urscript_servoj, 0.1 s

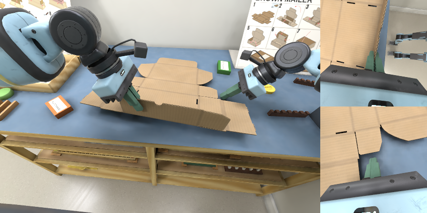R joints 129 47 -108 85 126 -55 -56, 597 -204 902, 10 57 -81, 99 -16 1, 0. L joints 118 41 -75 114 103 -80 -26, 454 86 981, -2 -42 -91, -99 14 -4, 3. Torso joints 368. Base. Camera 206 6 1267, 66 5 -75, 8 -100 0
servoj([2.2429, 0.8283, -1.8848, 1.4909, 2.2003, -0.9675, -0.9861]) # right
rq_move(255) # right
servoj([2.0570, 0.7200, -1.3069, 1.9812, 1.7945, -1.3944, -0.4535]) # left
rq_move(249) # left
set_torso([0.368])
set_base([0.000, 0.000, 0.0000])

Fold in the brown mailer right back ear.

servoj([2.2388, 0.7929, -1.8793, 1.4888, 2.1866, -0.9517, -0.9484]) # right
servoj([2.0550, 0.7213, -1.3066, 1.9818, 1.7948, -1.3923, -0.4541]) # left
rq_move(254) # left
set_base([0.000, 0.000, -0.0001])
